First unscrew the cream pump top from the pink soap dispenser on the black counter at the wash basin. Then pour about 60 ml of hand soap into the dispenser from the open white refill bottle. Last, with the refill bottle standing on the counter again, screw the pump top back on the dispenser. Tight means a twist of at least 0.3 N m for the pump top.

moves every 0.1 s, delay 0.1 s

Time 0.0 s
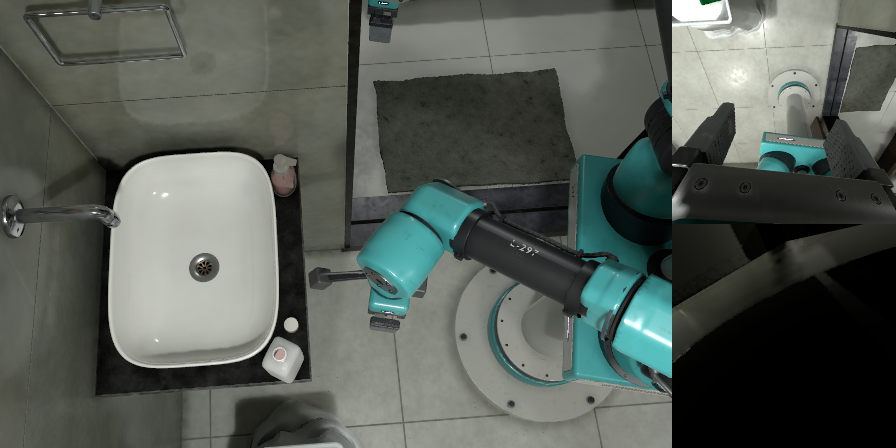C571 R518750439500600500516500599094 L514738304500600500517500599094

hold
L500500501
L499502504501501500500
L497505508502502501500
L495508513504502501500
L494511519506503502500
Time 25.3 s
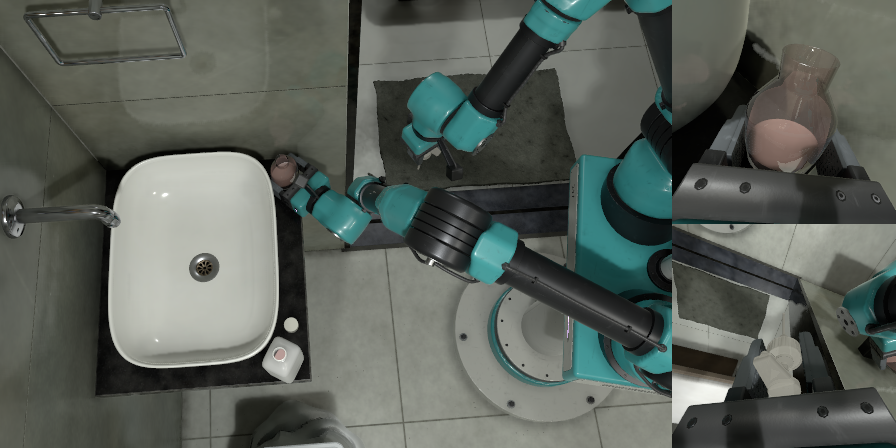C571 R540795390500600500415501447033 L463827396426514566566500575066

R502515501500518501500 L498503500
R502516500499519500500
R502516500499519500500 L500501500
R502515501500519500500
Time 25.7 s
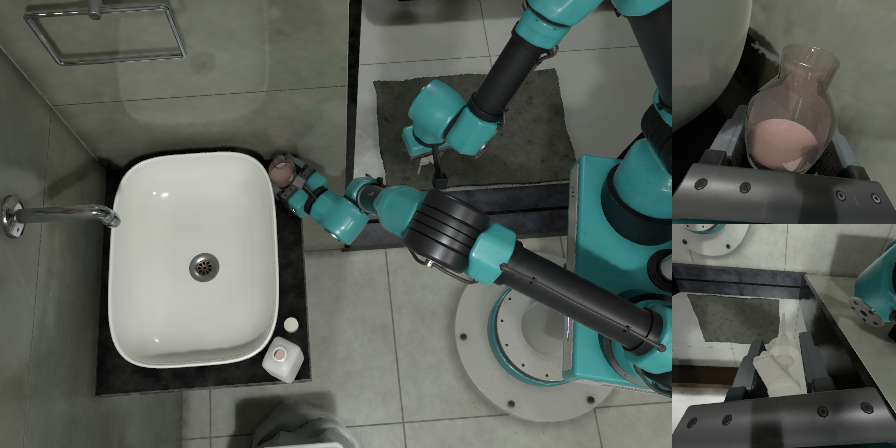C571 R541802390500600500404500473033 L462827396426514566566500575066

R502515501500518500500
R502515501500518500500
R502515501500519500500
R502515500500519500500
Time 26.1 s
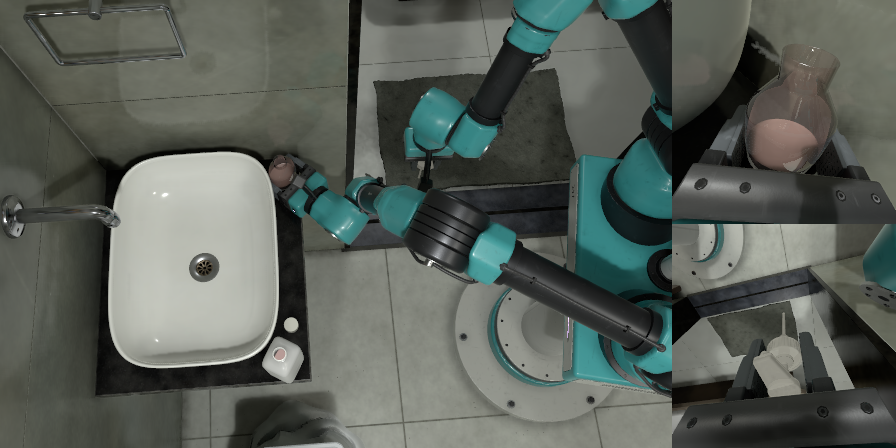C571 R542809391500600500400500500033 L462828396426514566566500575066

R502516500500519500500
R502515501500519500500
R501514501500517500500
R501512501500514500500
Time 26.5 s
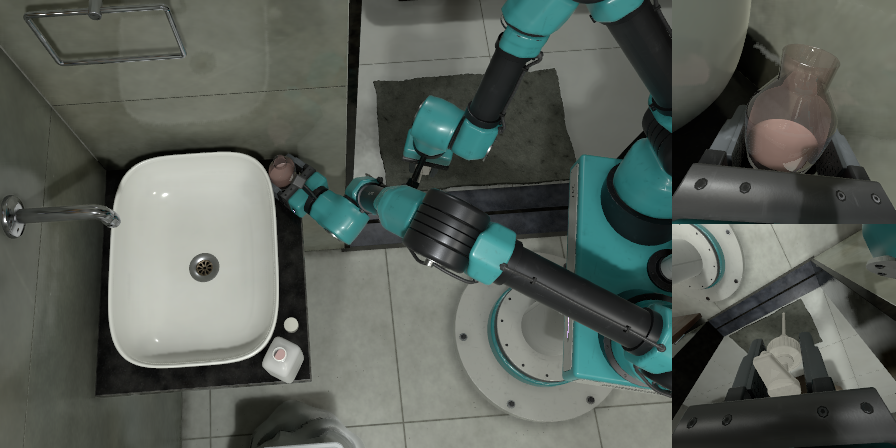C571 R543815391500600500404500528033 L462828396426514566566500575066

R501508500500511501500
R501505500500507501500
R501503500500503500500
hold
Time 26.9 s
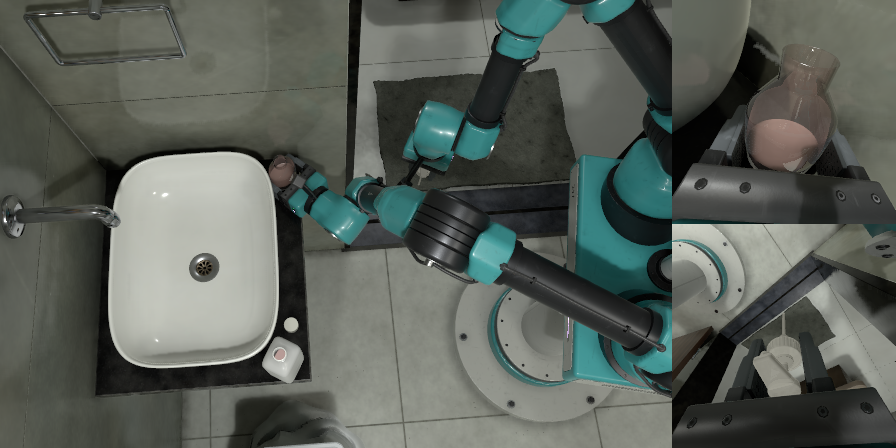C571 R543819391500600500409500542033 L462828396426514566566500575066

hold
hold
L500501500500500500510
hold
hold
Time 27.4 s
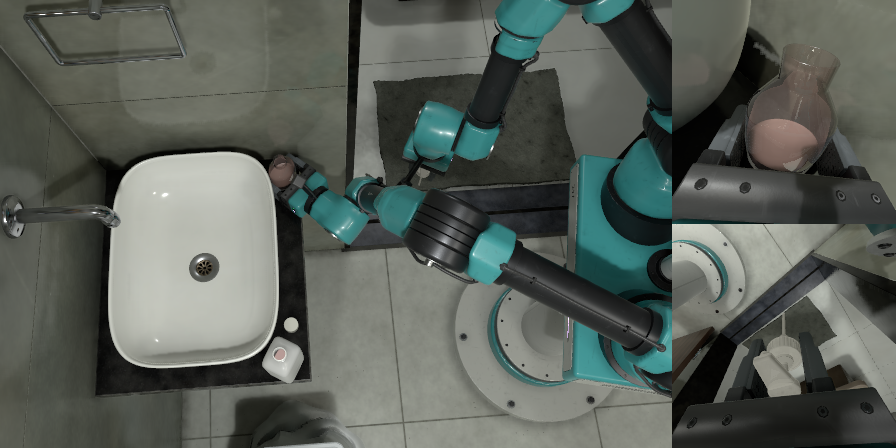C571 R543819391500600500409500542033 L462828396426514566566501575072

hold
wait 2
L502499498
L506499495
L510500491
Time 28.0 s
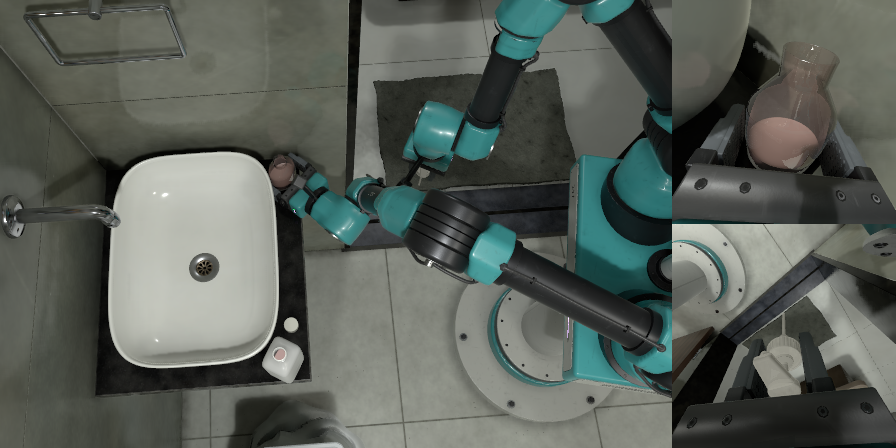C571 R543819391500600500409500542033 L463828395426514566566500575076

L514500487
L520498482500499500500
L525496479501498500500
L530494475501498500500
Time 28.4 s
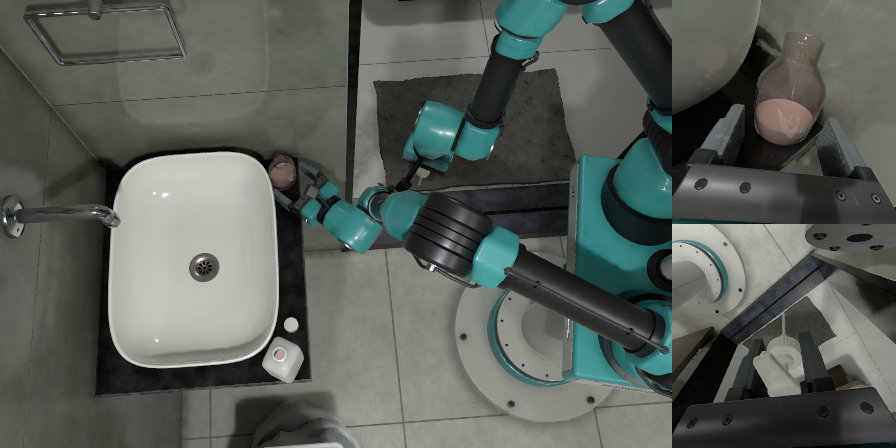C571 R543819391500600500409500542033 L469827390426514565566500575076

L533492471500497501500
L531491467500496501500
L527492462500495500500
L519493457500494499500
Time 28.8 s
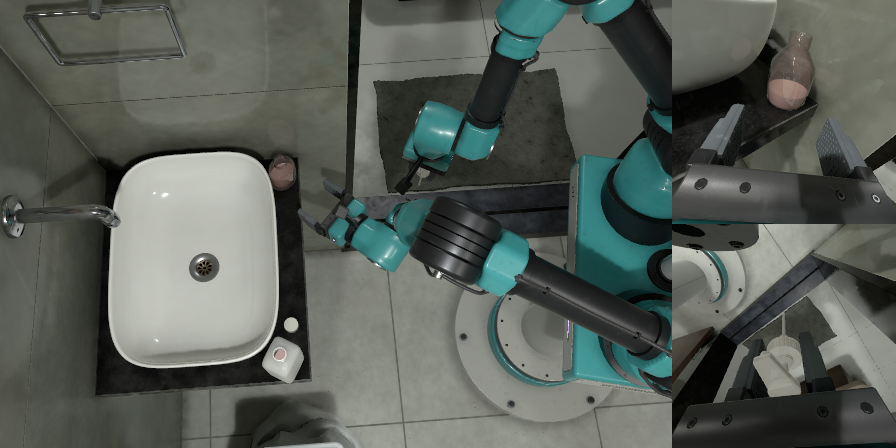C571 R543819391500600500409500542033 L483824375422513561562500579076

L511494453500494499500
L505494450499494499500
L502494448499494498500
L502495447499493498500
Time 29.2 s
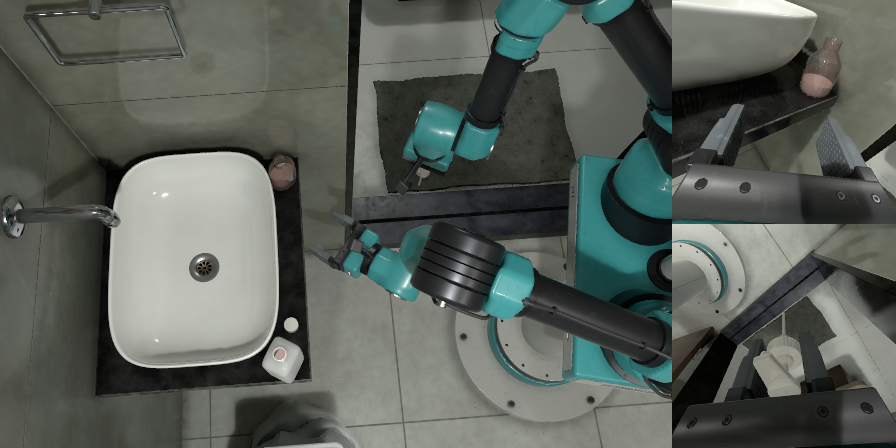C571 R543819391500600500409500542033 L488821354417515554554500584076

L502496447499493498500
L502497448499494498500
L502497448499495499500
L502498448
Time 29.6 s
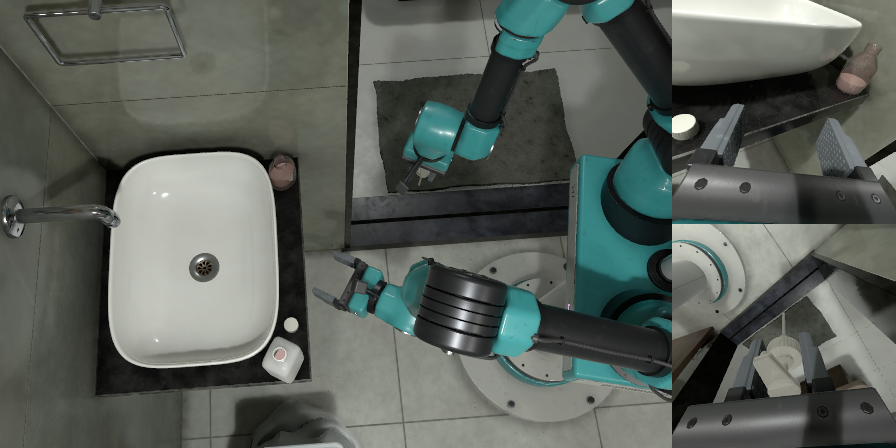C571 R543819391500600500409500542033 L488819331413518546546500589076

L503498448500498499500
L503499448
L503500449500500500500
L500501450
